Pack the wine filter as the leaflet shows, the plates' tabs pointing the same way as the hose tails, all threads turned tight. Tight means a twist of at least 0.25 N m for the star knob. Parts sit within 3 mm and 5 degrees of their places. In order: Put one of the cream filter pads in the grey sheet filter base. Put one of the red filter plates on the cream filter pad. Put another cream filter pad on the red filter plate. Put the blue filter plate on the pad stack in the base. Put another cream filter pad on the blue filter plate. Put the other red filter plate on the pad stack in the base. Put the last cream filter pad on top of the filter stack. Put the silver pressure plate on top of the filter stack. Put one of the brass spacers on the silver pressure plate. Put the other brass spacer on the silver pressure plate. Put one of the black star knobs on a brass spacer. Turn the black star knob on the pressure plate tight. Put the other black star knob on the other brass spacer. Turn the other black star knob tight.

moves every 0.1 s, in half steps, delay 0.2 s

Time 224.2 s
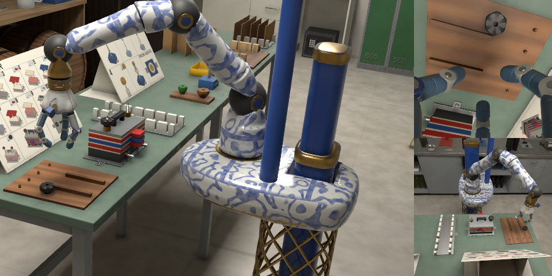C522 R412665621501600500408501540047t500469646i527515646m473516646e486579644

R478560456498434502500
R486546474498448502500
R494530490498464502500
R500514498498482502500
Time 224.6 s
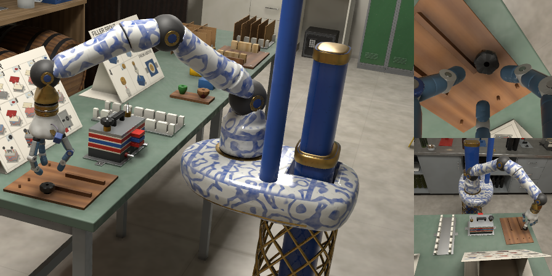C522 R407678611501600500400501491047t500469646i527515646m473516646e478590640

hold
R500500500500500500500
hold
hold
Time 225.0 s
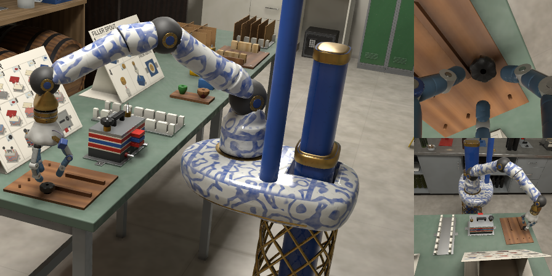C522 R407680611500600499402500482047t500469646i527515646m473516646e478590641

R502508500
R504520500
R504528498
R502530498
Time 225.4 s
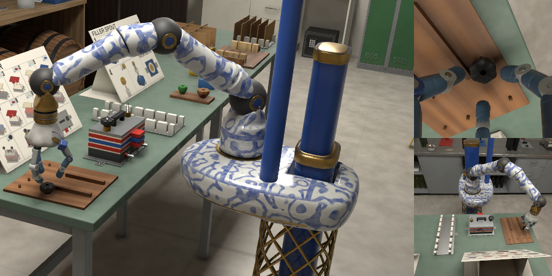C522 R407682611500600499402500482047t500469646i527515646m473516646e477591640

R500528500498502500500
R502522500
R502512500500500500500
R500502500
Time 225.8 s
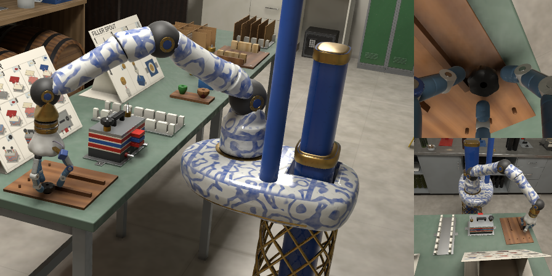C522 R408688611501600499401500483047t500469646i527515646m473516646e476593640

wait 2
Rt500502500i498499500m501499500
Rt500504500i496498500m503498500
Ri496498500
Rt500504500i496498500m503499500
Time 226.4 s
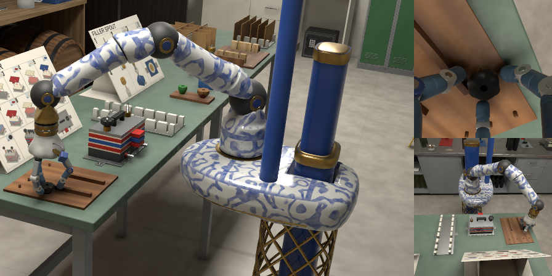C522 R408689611501600499401500483044t500471646i526514646m474515646e476593640

Rt500504500i496498500m503498500
Rt500504500i496498500
Rt500504501i496498500m503498501
Rt500499501i500501500m503498501
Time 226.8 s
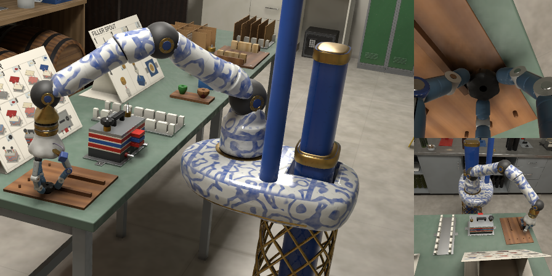C522 R408688610501600499401500483035t500475646i522512647m477513646e476593640

Rt500503499i495497498m504498499
Rt500510495i486492493m512494494
Rt500513494i483490492m514492492
hold
R500498500m513492494
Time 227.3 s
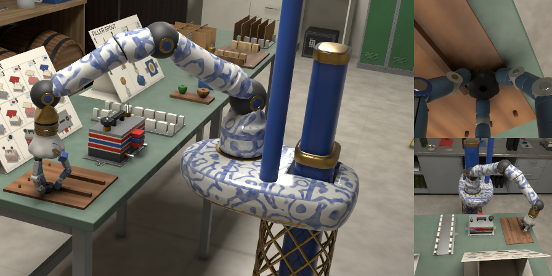C522 R408689611501600499401500483032t500477646i521512646m479512646e476593640

R500488500i485491493
R500472502
R502454504
R504438510
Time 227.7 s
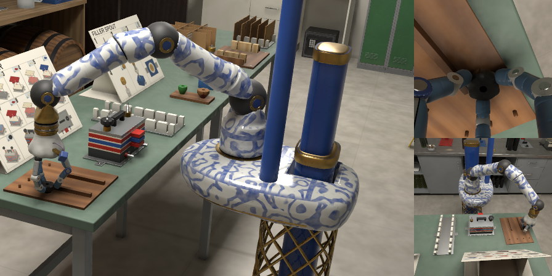C522 R408687611501600499401500483031t500477646i521512646m479512646e477592640

R514430530500492500500
R524430552500484498500
R530430564500476498500i484491492m514491493
R531432570500468500500t500513494i482489491m516490492
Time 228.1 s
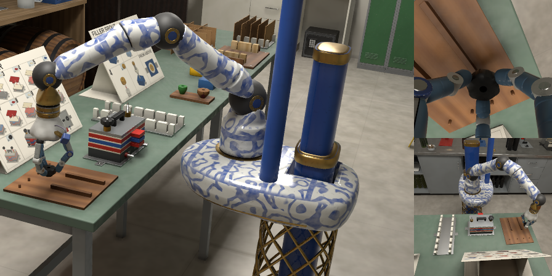C522 R410673615500600499402500479031t500477646i521512646m479512646e482582646

R533434572500460500500t500515493i480488489m518489490
R533436574500456498500t500516493i479488489m519489490
R535446580502456498500
R537456586502456498500
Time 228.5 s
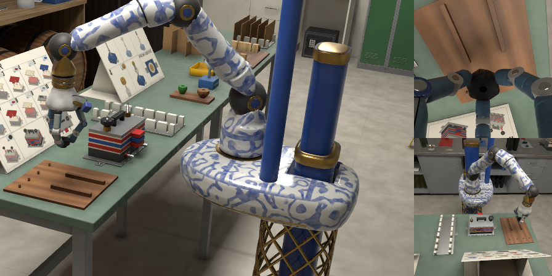C522 R417658631500600498411499454031t500477646i520512646m479512645e492570657

R541470590500456498500
R543484592500456498500
R541492594502454498500
R541494596502454498500
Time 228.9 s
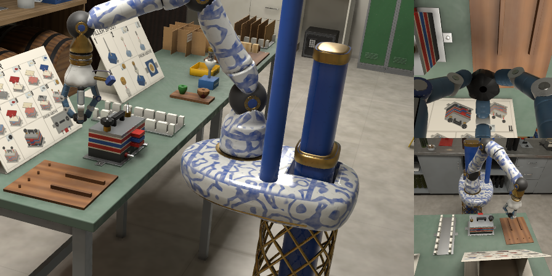C522 R425650650500600498431499427031t500477646i520512646m479512645e503562667

R543496596500456498500
R543498594500456500500
R543498594500456500500
R543498594500456498500
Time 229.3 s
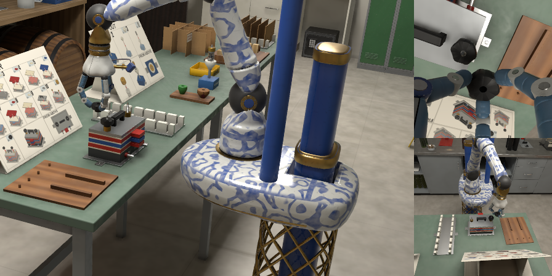C522 R434649672500600498461499408031t500477646i520512646m479512645e511558674

R543498594502456498500
R541498592502458500500
R539498584500460500500
R533504572500464498500
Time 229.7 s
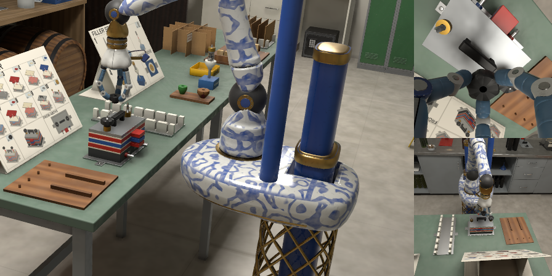C522 R443649693500600498494498400031t500477646i520512646m479512645e518557678

R520514546502472500500
R510520520502480500500
R504512506
Rt500511495i486491493m513492494
